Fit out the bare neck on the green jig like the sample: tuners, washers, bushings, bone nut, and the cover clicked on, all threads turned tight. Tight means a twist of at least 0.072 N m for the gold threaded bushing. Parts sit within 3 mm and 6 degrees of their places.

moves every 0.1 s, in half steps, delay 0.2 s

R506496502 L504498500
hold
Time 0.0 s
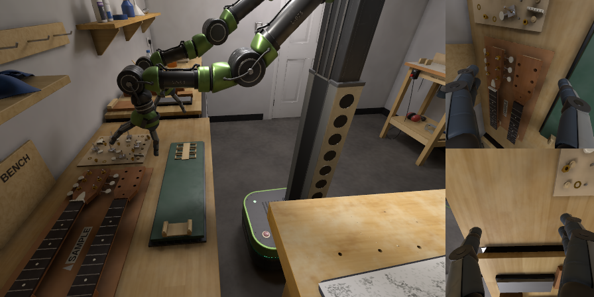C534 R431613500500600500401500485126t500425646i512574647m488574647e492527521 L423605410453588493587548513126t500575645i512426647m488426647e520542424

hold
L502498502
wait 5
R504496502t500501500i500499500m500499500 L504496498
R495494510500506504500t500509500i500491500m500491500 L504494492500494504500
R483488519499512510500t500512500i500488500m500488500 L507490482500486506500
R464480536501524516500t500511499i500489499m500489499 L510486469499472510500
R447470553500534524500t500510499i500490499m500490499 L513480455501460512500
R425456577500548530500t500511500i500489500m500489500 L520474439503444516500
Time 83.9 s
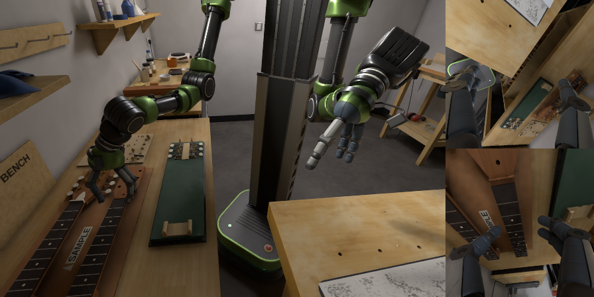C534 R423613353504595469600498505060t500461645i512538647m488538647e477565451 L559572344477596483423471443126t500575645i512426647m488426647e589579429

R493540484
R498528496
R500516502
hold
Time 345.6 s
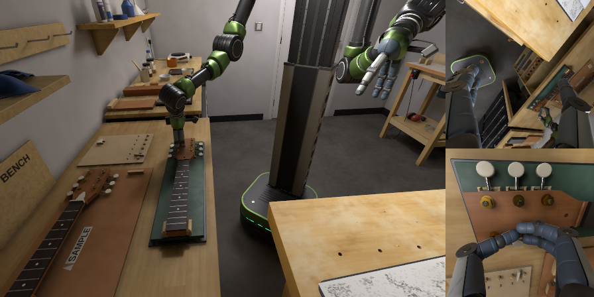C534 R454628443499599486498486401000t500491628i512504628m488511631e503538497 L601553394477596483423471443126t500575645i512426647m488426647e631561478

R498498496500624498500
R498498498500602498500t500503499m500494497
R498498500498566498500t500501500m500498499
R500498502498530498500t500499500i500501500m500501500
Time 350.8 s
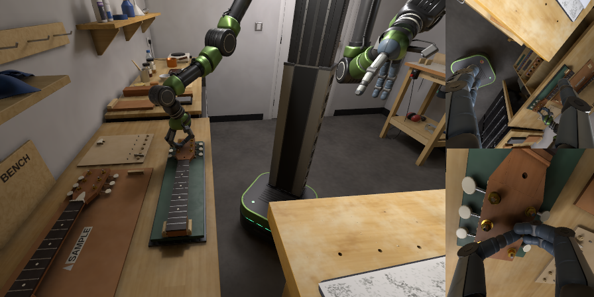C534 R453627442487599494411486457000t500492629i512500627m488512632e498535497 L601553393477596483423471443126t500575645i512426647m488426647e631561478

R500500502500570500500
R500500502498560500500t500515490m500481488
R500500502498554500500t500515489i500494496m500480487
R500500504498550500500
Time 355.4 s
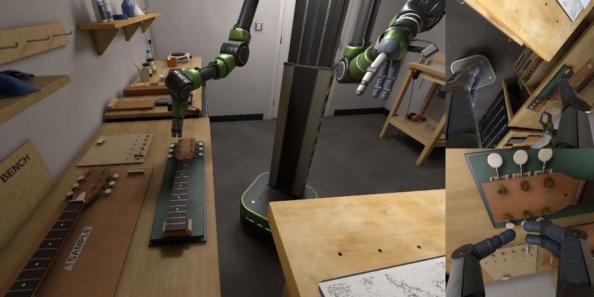C534 R451617449489599492523495403012t500486629i512514631m488515631e512547505 L601553394477596483423471443126t500575645i512426647m488426647e631561478

R499500516522372475500
R499500518507370480500
R501500520499368484500
R499500520493366486500
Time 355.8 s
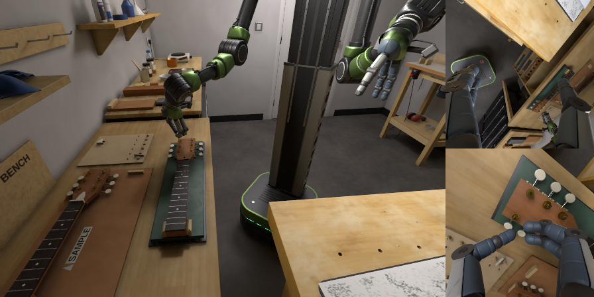C534 R451617450504600505574501432012t500486629i512514631m488515631e511546504 L601553393477596483423471443126t500575645i512426647m488426647e631561478

R499502518491366485500
R497504516489368485500
R497508514489374487500
R497516512489396489500
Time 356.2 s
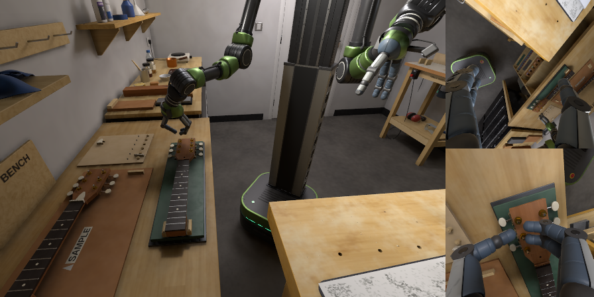C534 R451618453510599507599489508012t500486629i512514631m488515631e518553517 L601553394477596483423471443126t500575645i512426647m488426647e631561478

R497526510490424493500
R498528508494456496500
R500526506
R502518504498492500500
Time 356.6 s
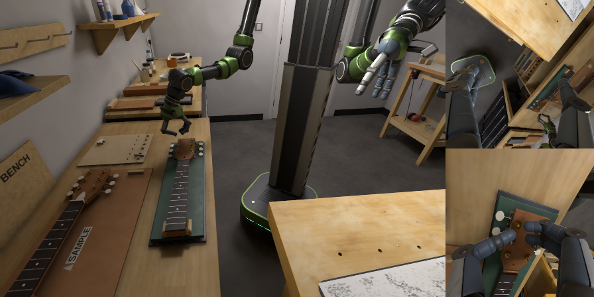C534 R451621455511599508583486553012t500486629i512514631m488515631e519555522 L601553393477596483423471443126t500575645i512426647m488426647e631561478

R502510502
hold
hold
hold
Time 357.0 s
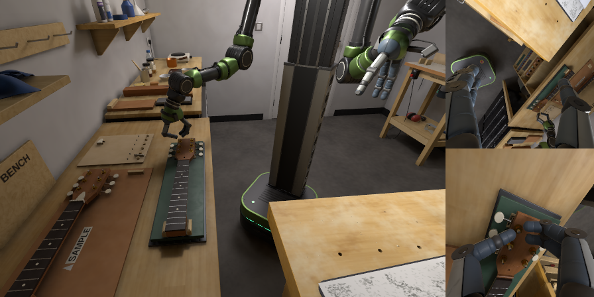C534 R451624455511599507582486556012t500486629i512514631m488515631e519555522 L601553393477596483423471443126t500575645i512426647m488426647e631561478

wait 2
R500506502
R502512502
R502516502502500500500
R502514502t500504500i500496500m500495499
Rt500505500i500495500
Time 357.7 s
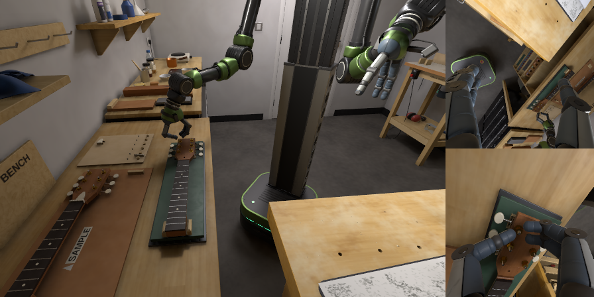C534 R451625455511599507582487556012t500486629i512514631m488515631e519555522 L601553393477596483423471443126t500575645i512426647m488426647e631561478

R500506502500502500500t500505500i500495500m500495500
Rt500505500i500495500m500495500
R502502502500508500500t500501500i500495500m500495500
R504502502500534500500t500501499i500500499m500499499
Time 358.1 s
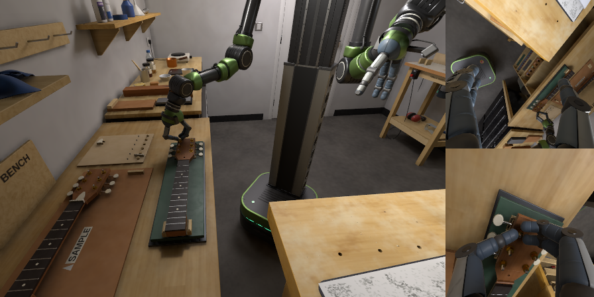C534 R451626455511599508582486556003t500490629i512510631m488510630e518555522 L601553393477596483423471443126t500575645i512426647m488426647e631561478

R506502504500566498500t500503498i500499499m500499499
R508502504500604498500i500500499
R510500505500630500500t500504498i500499499m500498499
R510500503500646500500
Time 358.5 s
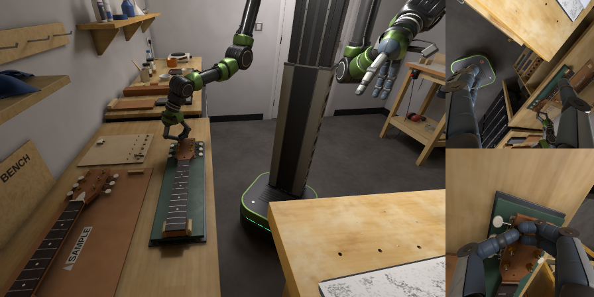C534 R451627455513599506589486544000t500491629i512507630m488508630e518555521 L601553394477596483423471443126t500575645i512426647m488426647e631561478

R510500501502654502500
R508502499502656502500
R508500497504656502500i500499500
R506500494504656500500
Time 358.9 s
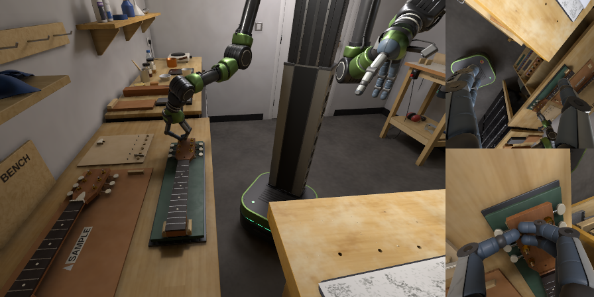C534 R452627455514599494592484464000t500491629i512506629m488509630e516552516 L601553394477596483423471443126t500575645i512426647m488426647e631561478

R506500494504656500500
R504500494502656500500
R502500494502656500500t500505498i500499500m500497499
R500500494502656498500
